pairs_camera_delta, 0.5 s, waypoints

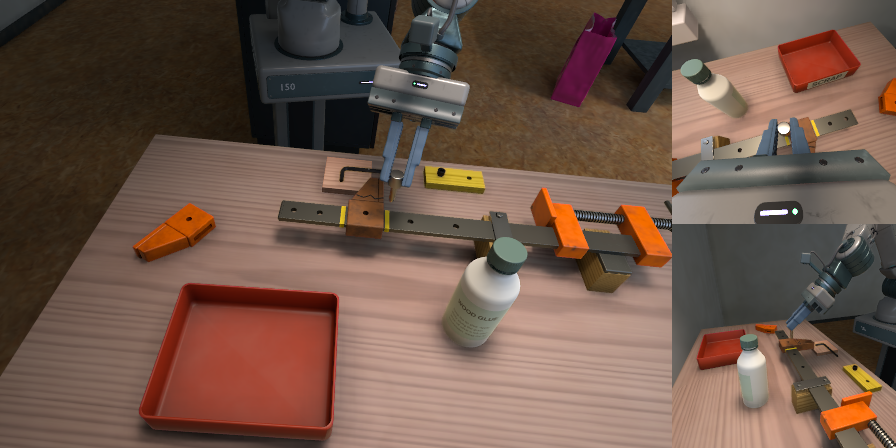R 76 -61 515, -25 96 10, -95 -26 15, 17. Camera 475, 5 -67 -74

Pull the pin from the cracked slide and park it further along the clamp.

position x=+89 y=+27 z=+17 rotation rx=+0.3 ry=-24.3 rz=-27.2 grip=-4
